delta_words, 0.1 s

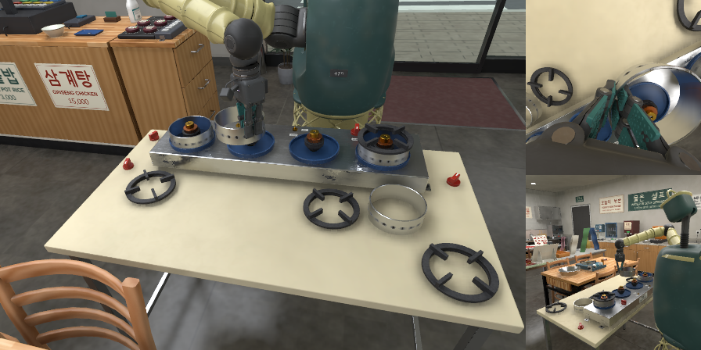R -57 459 776, 0 100 -1, -53 0 85, 7. Base. Camera 665, -4 62 78, 100 6 0

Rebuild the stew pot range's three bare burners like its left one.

R right 11 up 7 away 44 tipaway 1 close 7 B500500500
